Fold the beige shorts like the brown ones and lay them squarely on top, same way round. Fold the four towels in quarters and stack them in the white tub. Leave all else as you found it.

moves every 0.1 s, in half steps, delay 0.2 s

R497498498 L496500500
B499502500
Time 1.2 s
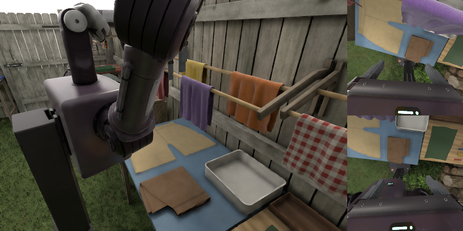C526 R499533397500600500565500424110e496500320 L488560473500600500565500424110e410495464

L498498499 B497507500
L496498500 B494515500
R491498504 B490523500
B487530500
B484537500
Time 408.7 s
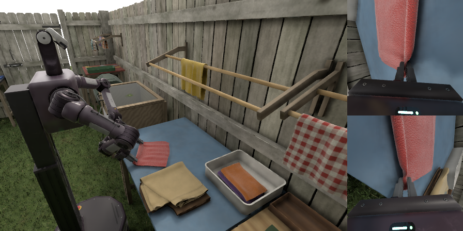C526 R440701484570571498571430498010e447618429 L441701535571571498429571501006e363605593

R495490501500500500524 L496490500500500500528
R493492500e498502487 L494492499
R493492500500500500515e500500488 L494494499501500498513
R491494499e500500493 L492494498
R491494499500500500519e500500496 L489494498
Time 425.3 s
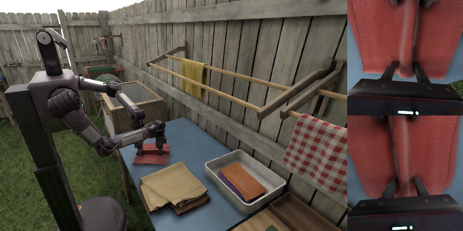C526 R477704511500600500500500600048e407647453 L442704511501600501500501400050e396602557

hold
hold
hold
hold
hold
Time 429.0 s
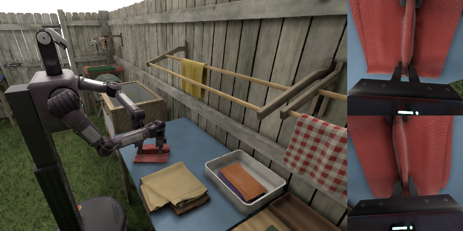C526 R477704511500600500500500600015e408647453 L443704511501600501500501400016e396602557

hold
hold
R498504499501502498496 L495504501501500503495
hold
R498504499500500500504
hold
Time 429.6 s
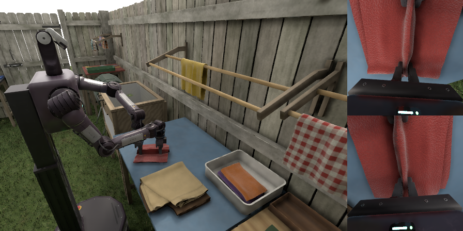C526 R477704511500600500500500600012e407647452 L443704511501600501500501400013e396602557

L495504501500500500496
L495504501500500500504
hold
hold
R498496499 L495496501
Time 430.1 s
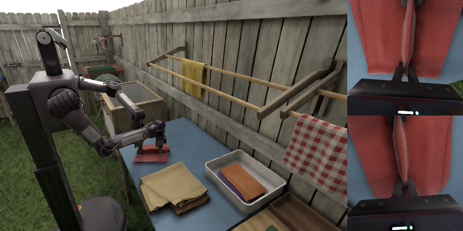C526 R477704511500600500500500600012e407647453 L443704511501600501500501400013e396602557

R498484499 L495482501
R498472499 L495472501
R497464501 L496466500
R497460501 L496462500
R498456499 L496456500
R498452499 L496452500
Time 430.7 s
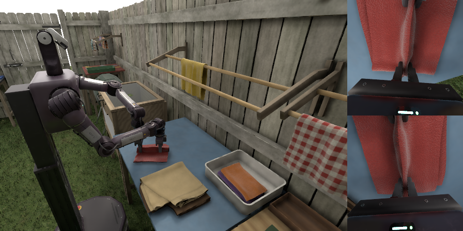C526 R477698511500600500500500600011e407647453 L442698511501600501500501400013e396598560

R498448499 L496450500e506468506
R500446500 L496450500e506462506
R500448500e513492505 L497450501e505458503
R499452502 L498454499e502462504
R498458499 L496458500e504464500
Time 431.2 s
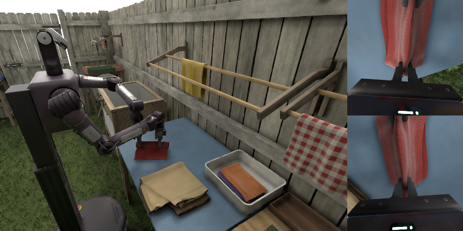C526 R477685511500600500500500600011e407646455 L442685511501600501500501400013e397589562

R497464501502506497500 L497464501503506499500e509458493
R499468502508514495500 L498470503508516498500e509450485
R501470503510520494500 L500472504510520494500e507448483
R501472503513522494500 L500472507511520493500e506456482
R499474502511520493500 L501474510512520495500e503464488
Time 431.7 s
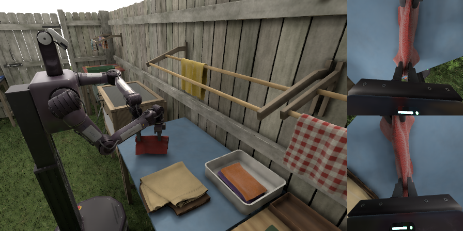C526 R477675511502600504507496600011e407646455 L443675511502600504493504400012e398576561

R499472502510520494500 L503472511512522495500e502460485
R501472503510520494500 L505472515512522495500e500456484
R498476503511522493500 L507474516511520493500e498468492
R499476502511522493500 L506476517511520493500e497476498
R499474502513520494500 L508474518513522494504e497478498
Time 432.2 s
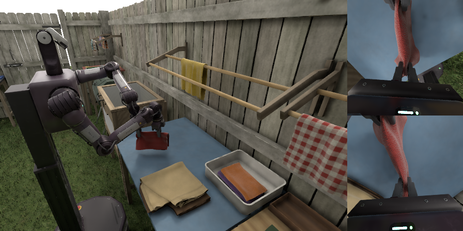C526 R477667512511598514528484595011e404648454 L444667515511598515473517405012e398566557

R497476501512520495500 L508476521512522495500e495474497
R498478503510520494500 L508478521510520494500
R499478502511520493500 L510478522511520493500
R499480502511520493500 L511478525513520494500
R497480501510520494500 L511480528513520494500
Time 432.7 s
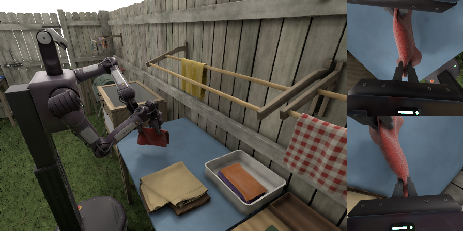C526 R478662512518596521542473587011e402649451 L447662520519596521458527414012e397559557

R497480501512520495500 L511480528511522493500
R497484501513522494500 L513484529510522494500
R499484502511522493500 L515484530512520495500
R498486499511520493504 L515486530513520494500e492494514
R498486499513520494500 L514486531511522493500
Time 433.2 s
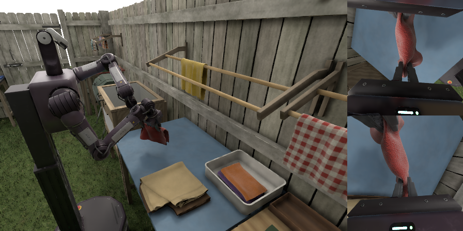C526 R478657512529592527556461573011e401650447 L451657527528592527444539427011e394554559

R497488501512520495500 L513488533511522493500
R497490501510520494500 L515490534513520494500
R497492501511520493500 L516492533512520495500
R499494497511520493500 L516494535510520494500
R498496499508514495500 L511496525508514495500
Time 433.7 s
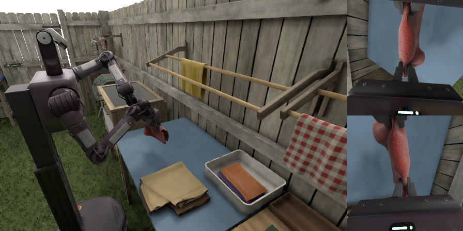C526 R478654513540587530567450555010e401651440 L456654537540586531433550446011e391552564

R498498499504506498500 L502498513504506498500
hold
R499498497
hold
B500499500
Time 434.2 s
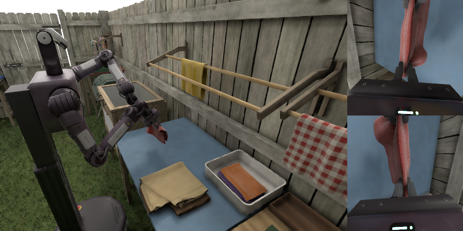C526 R478654513544584531569447549010e401652437 L458653540544584530431554452011e390551566

B502494499
B505486499
B508479498
B510472497
B512465496
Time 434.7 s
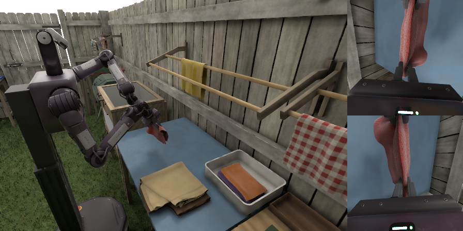C526 R480653510544584531569446549010e405652433 L461653538545584530431554452011e394551562

B514458495
B516453495
B518449494
B519445494
B520442493
